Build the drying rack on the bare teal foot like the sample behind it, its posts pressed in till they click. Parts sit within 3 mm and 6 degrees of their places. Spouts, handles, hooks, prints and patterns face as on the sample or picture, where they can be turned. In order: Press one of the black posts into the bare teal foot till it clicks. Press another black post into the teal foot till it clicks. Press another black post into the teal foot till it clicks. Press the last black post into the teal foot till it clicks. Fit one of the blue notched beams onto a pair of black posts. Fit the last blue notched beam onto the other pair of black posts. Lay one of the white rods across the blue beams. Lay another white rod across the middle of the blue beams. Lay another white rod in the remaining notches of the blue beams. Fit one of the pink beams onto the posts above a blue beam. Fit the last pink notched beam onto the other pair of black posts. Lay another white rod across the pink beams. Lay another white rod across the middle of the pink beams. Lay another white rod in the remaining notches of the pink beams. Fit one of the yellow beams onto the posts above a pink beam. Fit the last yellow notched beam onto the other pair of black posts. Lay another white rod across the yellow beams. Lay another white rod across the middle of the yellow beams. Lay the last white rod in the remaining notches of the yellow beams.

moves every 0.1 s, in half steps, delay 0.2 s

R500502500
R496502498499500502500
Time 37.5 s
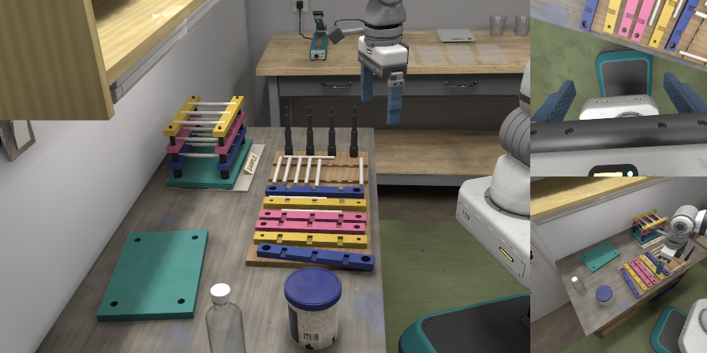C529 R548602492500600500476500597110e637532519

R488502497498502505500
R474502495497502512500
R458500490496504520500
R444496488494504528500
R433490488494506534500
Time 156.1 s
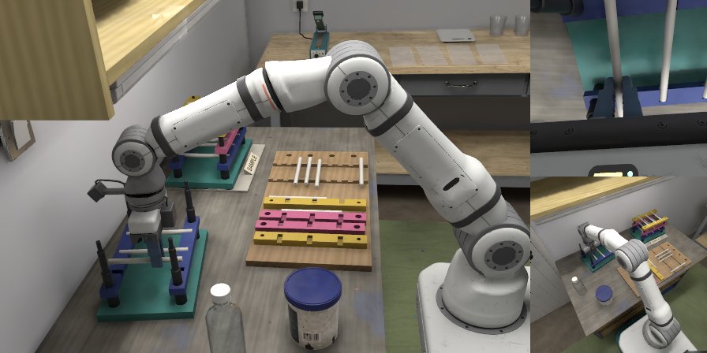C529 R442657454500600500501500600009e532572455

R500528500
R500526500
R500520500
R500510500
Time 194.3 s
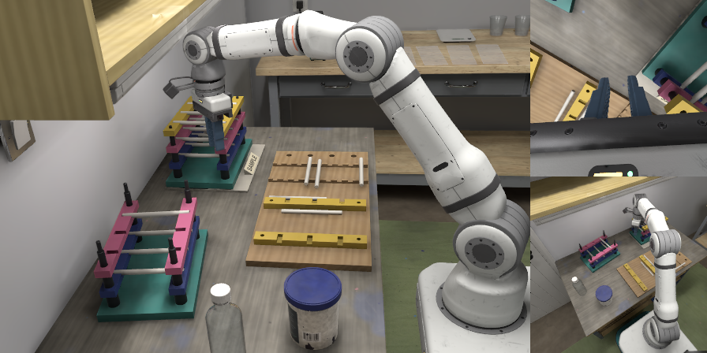C529 R468638538503600496443505582022e544570489

R567518567499462497500
R568522563499462497500
R571522558499460497500
R572526556499460497500
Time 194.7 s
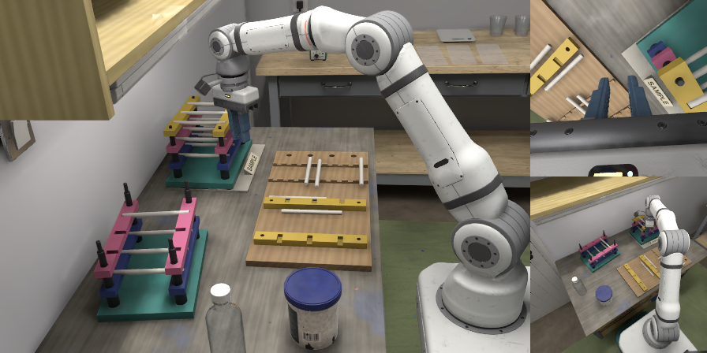C529 R481641552505600496423507563022e549569494

R573532552499462497500
R576536547499462497500
R576540540500462496500
R579546535500462496500
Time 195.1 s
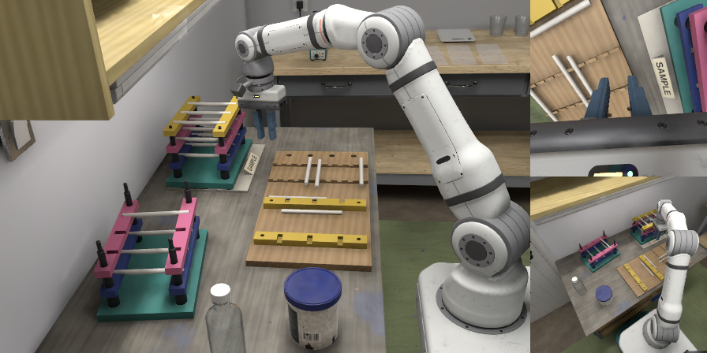C529 R497647562508600496408509539022e555568498

R576554527499466497500
R571556518501476498500
R555548509501486498500
R536534503
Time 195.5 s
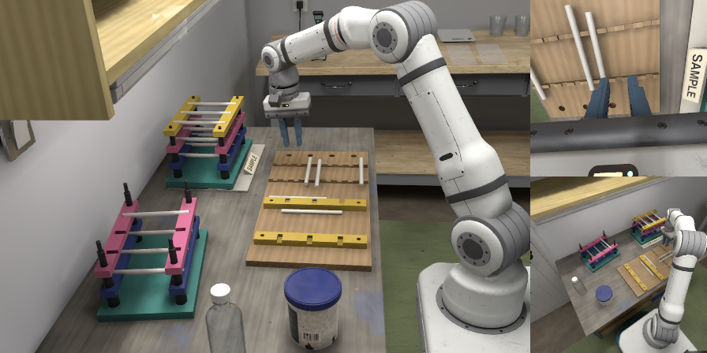C529 R512657568510599498402511516022e560566500

R519520502500498500500
R507510499
hold
R500502500
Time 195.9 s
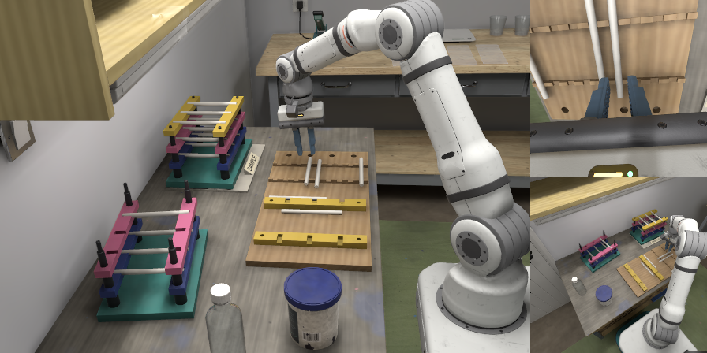C529 R518662568511599498401511513022e562566500

hold
R500508500
R503518499
R503532499
R504544500
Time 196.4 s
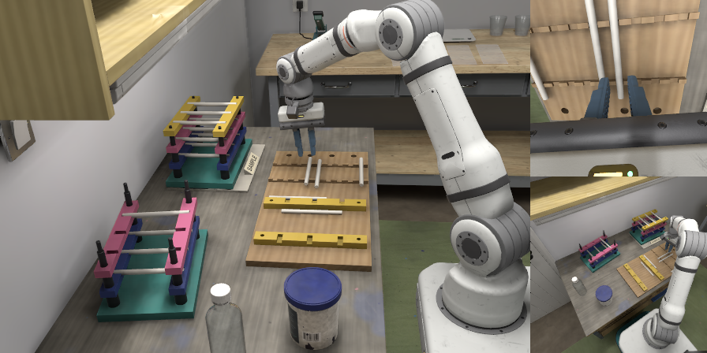C529 R518663568511599498402511514022e562566501

R504546500
R504538500
R503524499
hold
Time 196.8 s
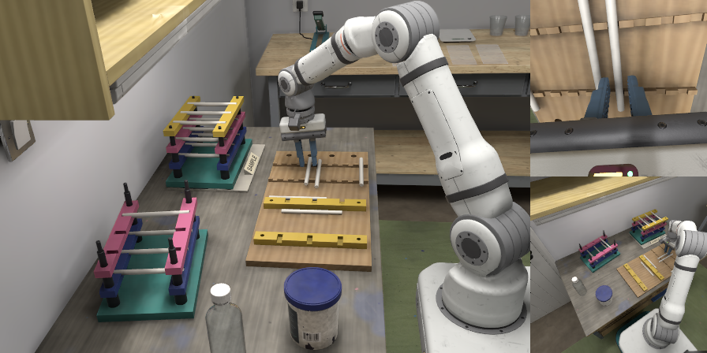C529 R519671568511599498402511514022e561568503

hold
R500500500500500500478
hold
R500502500
hold
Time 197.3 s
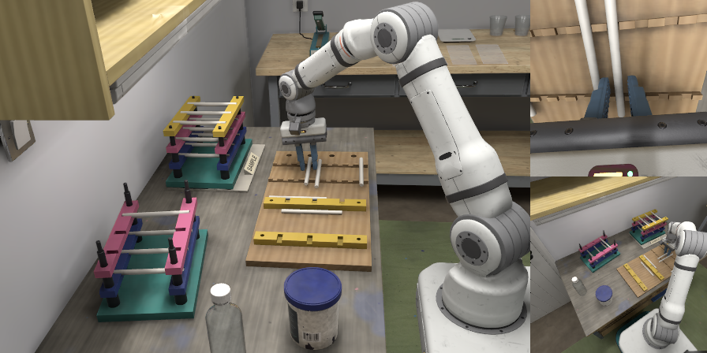C529 R519673568511599498402511514022e560568503

hold
hold
hold
hold
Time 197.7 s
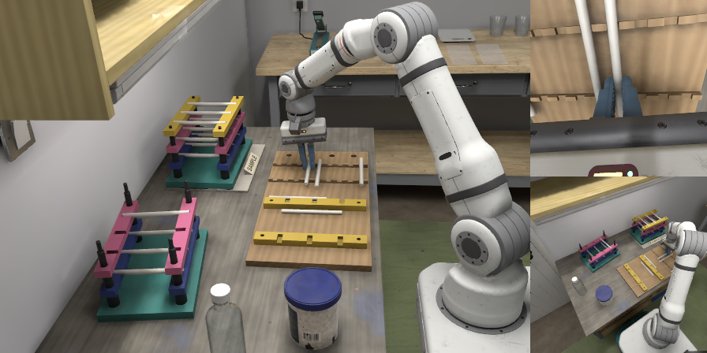C529 R519673568511599498402511514008e560568503

R500492500
R498480499
R498472495
R498470486
R496472463500504500500
R494472438502510501500
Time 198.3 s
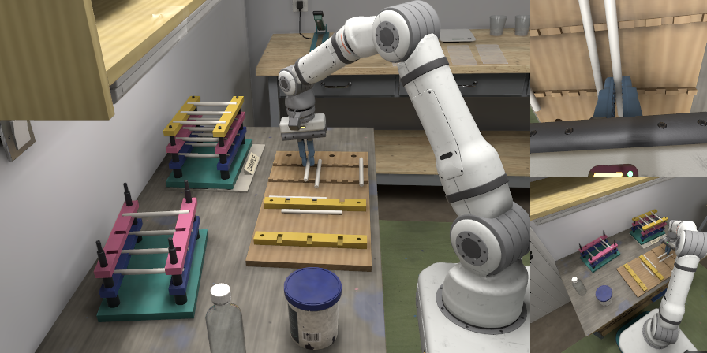C529 R518668567511599498402511514008e562566501

R485472415501520503500
R475472404499528502500
R467472400499534502500
R462474402499536502500
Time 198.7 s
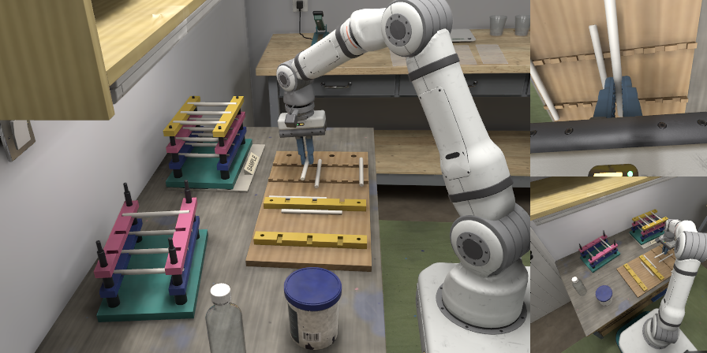C529 R516662554509600498403509524008e565560490

R457474404498538504500
R453476407499538502500
R450476410501538503500
R447476411501538503500
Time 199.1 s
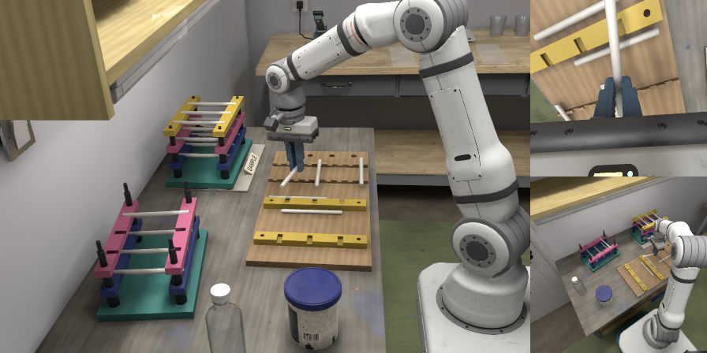C529 R508656534507600496413508548008e567556479

R444478414501538503500
R441480415501538503500
R439480416501540503500
R436480417501540503500
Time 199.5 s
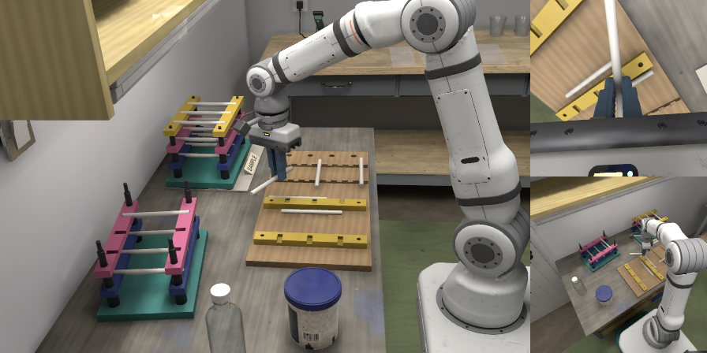C529 R496650515505600497429506570008e567555472

R435482419501538503500
R432484422501538503500
R429486423501538503500
R426488426501538503500
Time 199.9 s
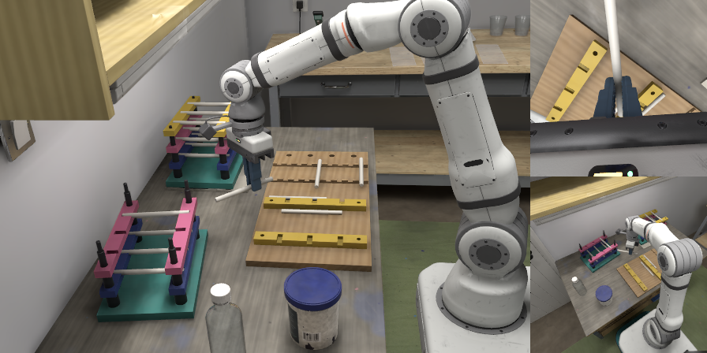C529 R483646498503600497451504587008e563555467

R424490429501538503500
R421492432502538501500
R415498436502536501500
R410504443502534501500
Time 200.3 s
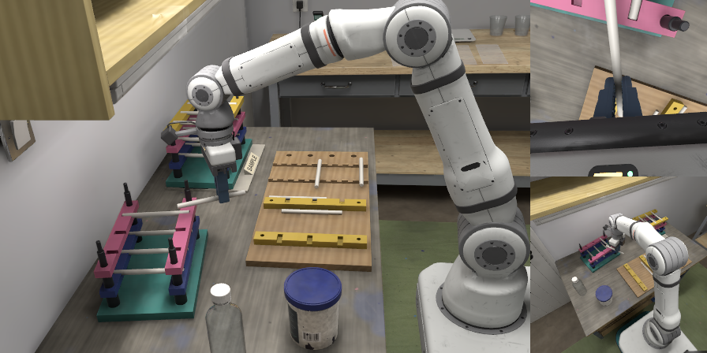C529 R467643483501600498477502597008e553559464

R413510455502526501500
R421514465501516503500
R443514481499508502500
R465512491
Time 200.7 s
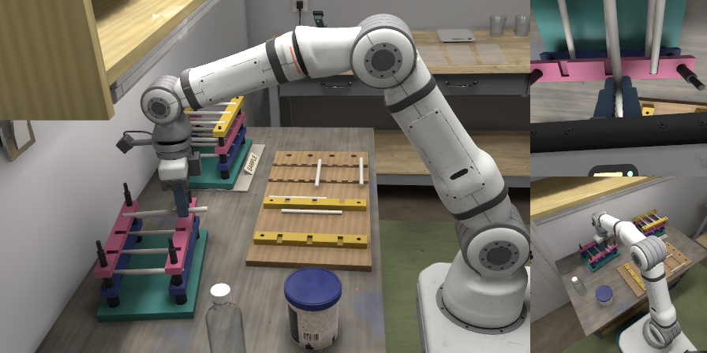C529 R449644472501600500498500600008e538567461

R483508499
hold
hold
hold
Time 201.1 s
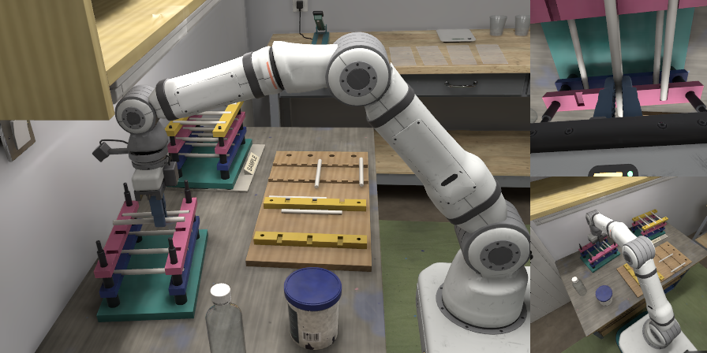C529 R442646470501600500500500600008e534570461

R500510500
R497518501
R497526501
R500528500
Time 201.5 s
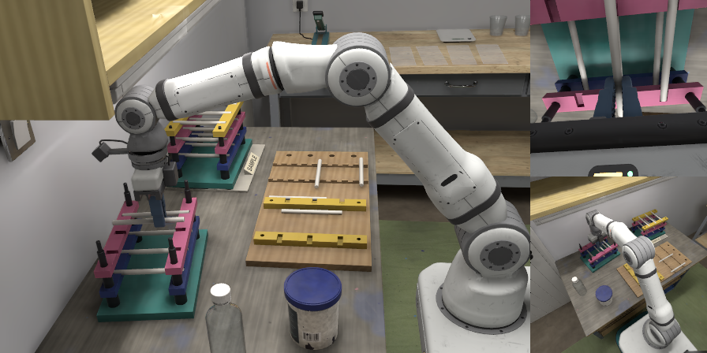C529 R442647470500600500500500600008e533571461

R502526501
R500520500
R500512500
hold
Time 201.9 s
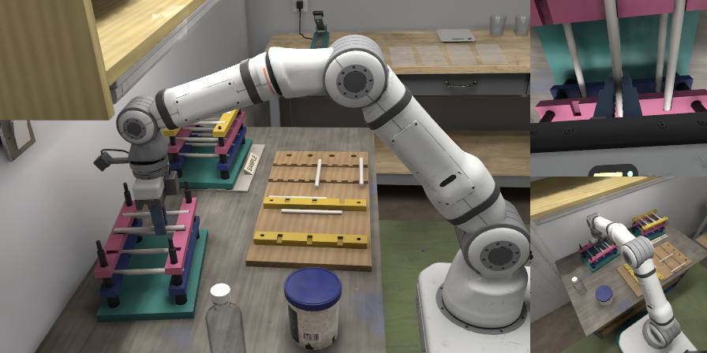C529 R442652470500600500500500600008e533571462

hold
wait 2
R500504500502500501511
hold
R500504500500500500500
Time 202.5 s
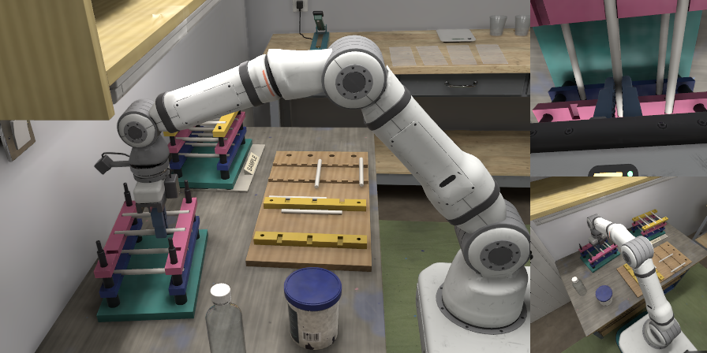C529 R442652470500600500500500600008e533571461

hold
hold
hold
R500496500
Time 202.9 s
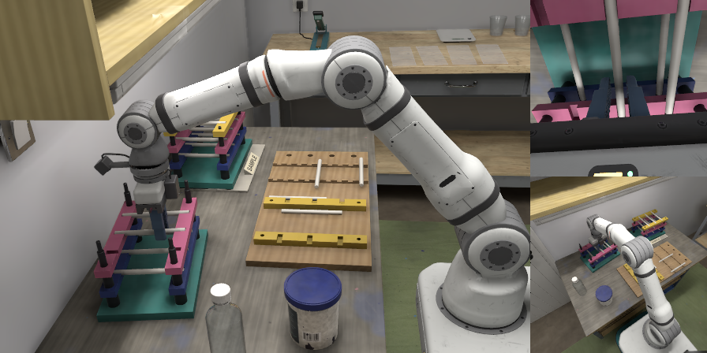C529 R442653470500600500500500600019e532571461

R500486500
R505468504500498500503
R509450510
R524440526500492500500
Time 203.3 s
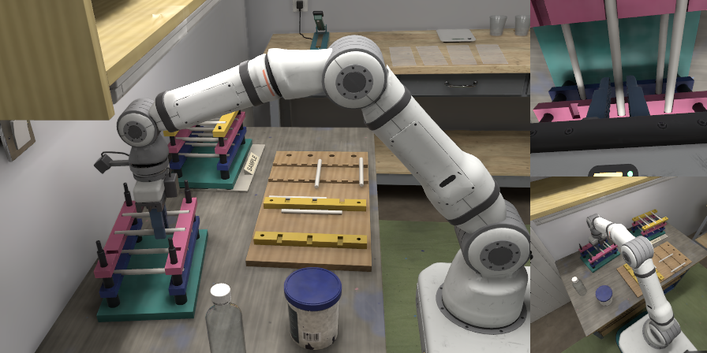C529 R442650470500600500500500600019e533571462

R543442547500484500500
R559454565500476500500
R565470575500470500500
R566486577500466500500
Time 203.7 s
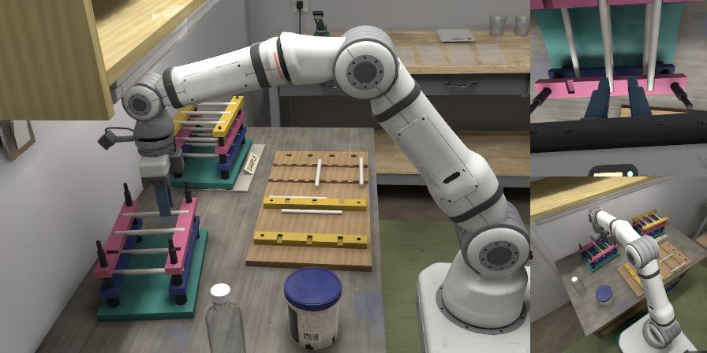C529 R448638477500600500492500600022e541565464

R566494577500464500500
R568500578501464498500
R568506578501464498500
R566510577500464500500
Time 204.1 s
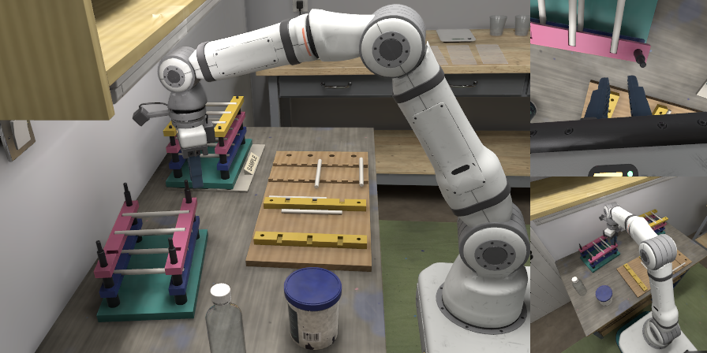C529 R462635493500600499467500595022e552560469

R567512576502462501500
R567514576503462499500
R567518576501464498500
R566522577501464498500
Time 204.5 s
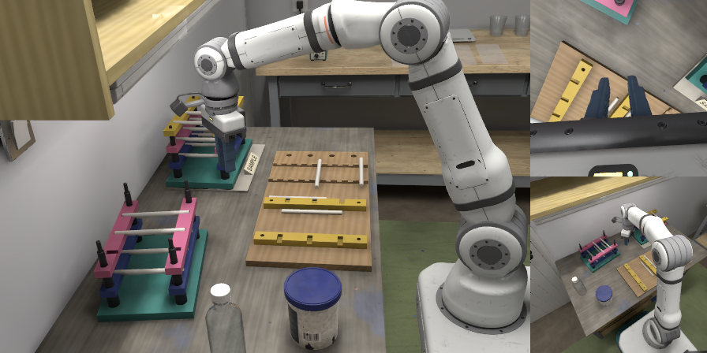C529 R476636509500600500444500583022e561557472

R566524577500464500500
R565526575500464500500
R564528574502464501500
R565530575503462499500
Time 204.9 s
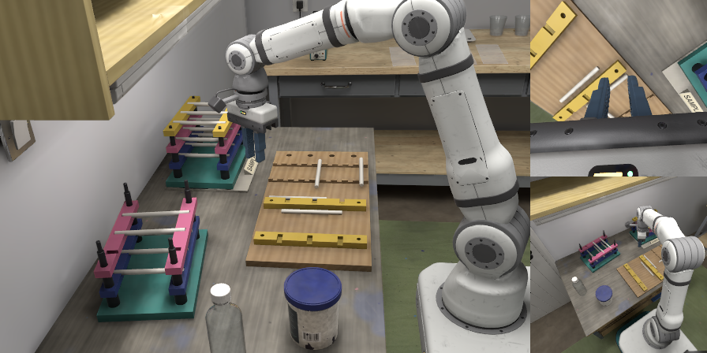C529 R490641525500600499424501565022e566556476

R565532575503462499500
R564536574501464498500
R562536573500464500500
R563540571500466500500
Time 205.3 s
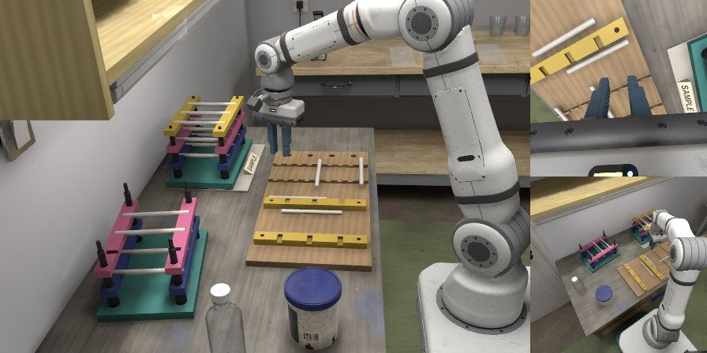C529 R504647541500600500410500543022e568556482

R564544574500468500500
R560546568503472499500
R552544560503482499500
R540538544501490498500
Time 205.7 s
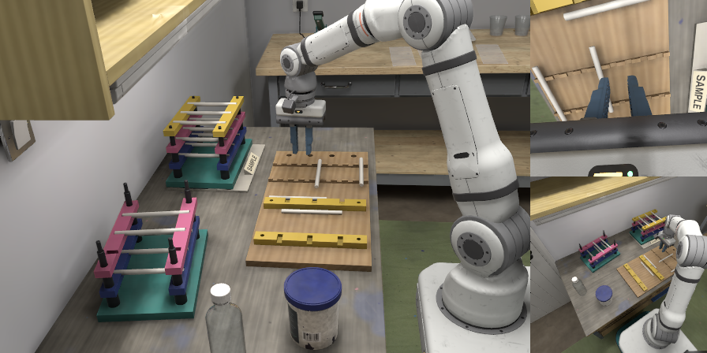C529 R517655556500600499402500520022e570559490

R525528528500496500500
R512516516
hold
R502504501
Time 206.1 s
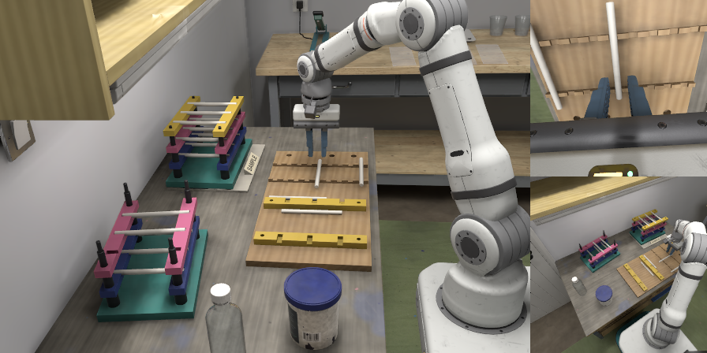C529 R524662564500600499401500514022e570560494

hold
hold
R498512499
R499526497
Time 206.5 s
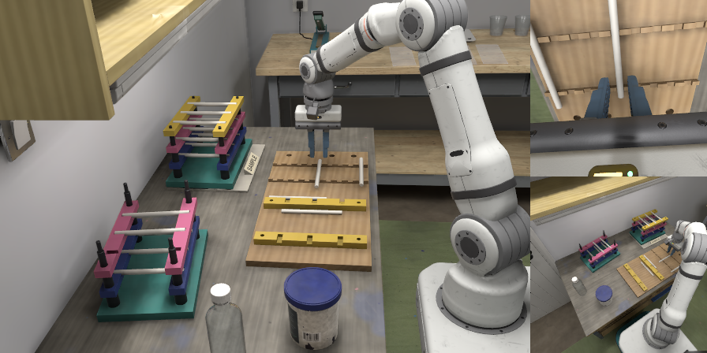C529 R525662564500600500401500514022e570560495

R501542498
R500548500
R500542500
R500530500
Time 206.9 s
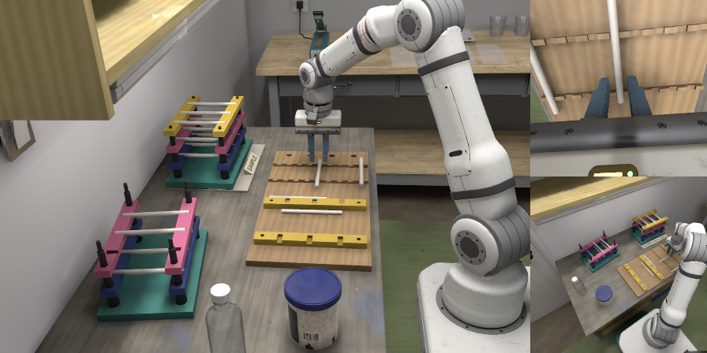C529 R525668564500600500401500514022e568562497

R500518500
hold
hold
R500500500500500500478
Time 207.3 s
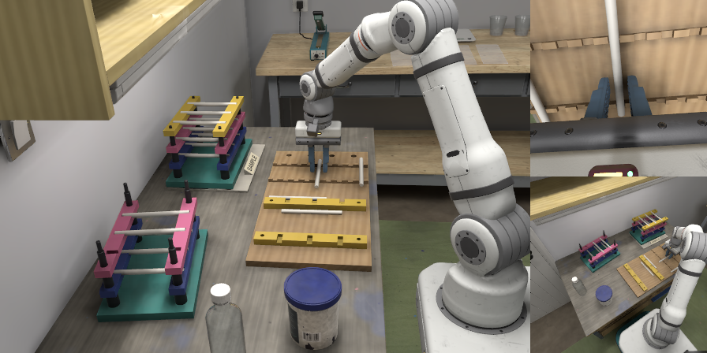C529 R525673564500600500401500514022e567563498

hold
hold
hold
hold
hold
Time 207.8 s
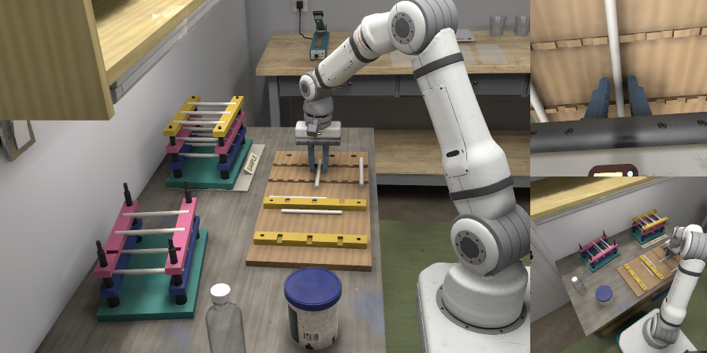C529 R525673564500600500401500514017e567563498

hold
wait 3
R500492500
R501478498
R496458494500502500500
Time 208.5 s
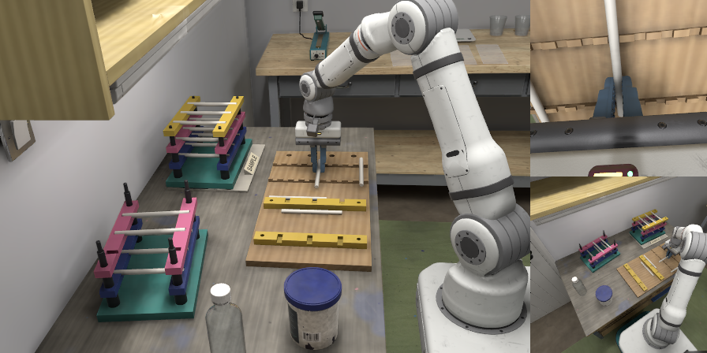C529 R525673564500600500401500514009e568563498

R488446484500504500500
R469442460500510500500
R454446436500516500500
R443456422500526500500
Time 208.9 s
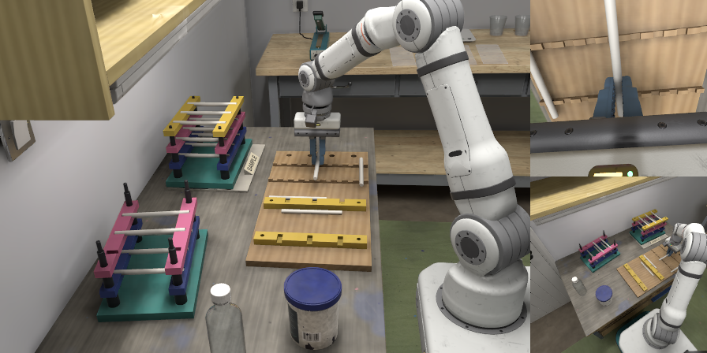C529 R523663562500600500401500516009e569560492

R439464416500532500500
R435472414498536499500
R436474413497536501500
R435478414499536502500
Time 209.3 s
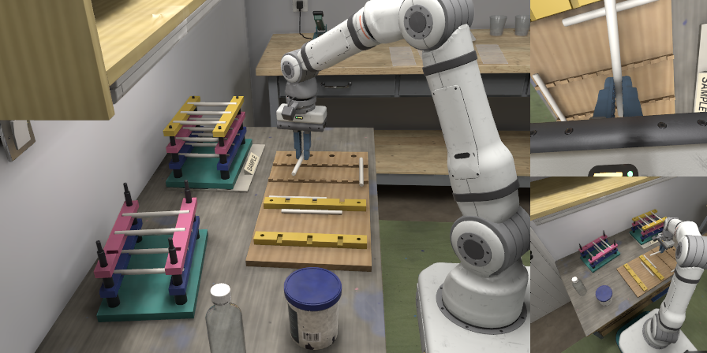C529 R511654546500600501406500535009e569556482

R438480413499538502500
R436482413498538499500
R436484413498536499500
R436484413499536502500
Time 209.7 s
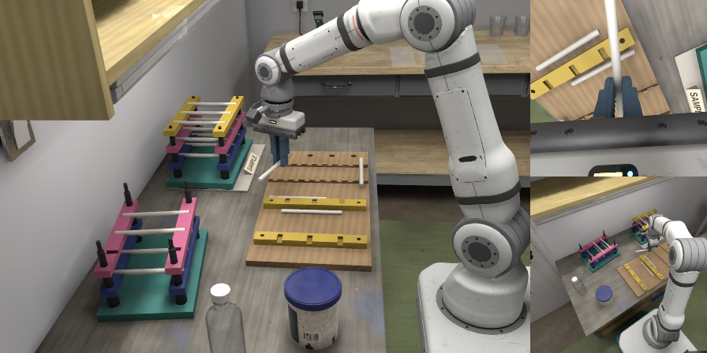C529 R497649528500600500419500558009e567555475

R436486413499538502500
R436486413499538502500
R434490412498538499500
R434492412498536499500
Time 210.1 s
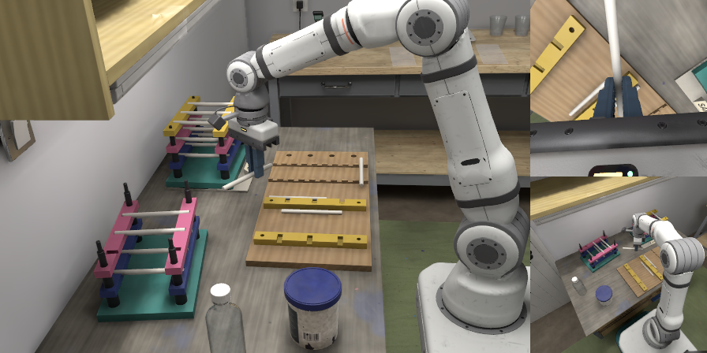C529 R484645510500600500437500578009e563556470

R434492412499536502500
R434492412499538502500
R436494413499538502500
R434500412498536499500
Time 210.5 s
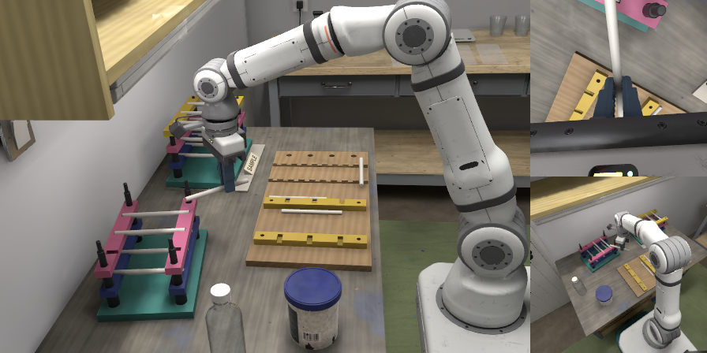C529 R470642491500600501459500591009e555558466

R434500412499536502500
R434504412499534502500
R434508412499532502500
R440514419498522499500
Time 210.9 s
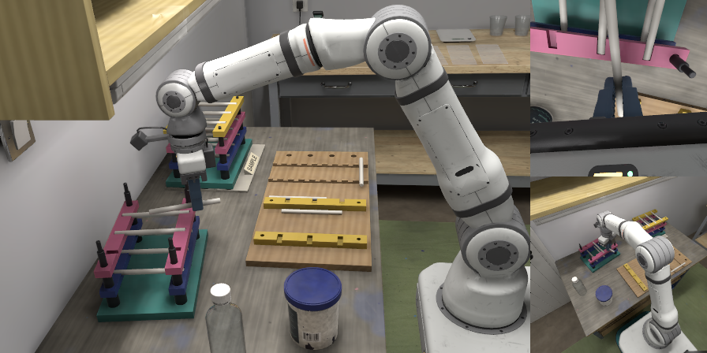C529 R456642473500600501485500599009e545563461

R450518430498514499500
R465518452
R478514471
R490508487
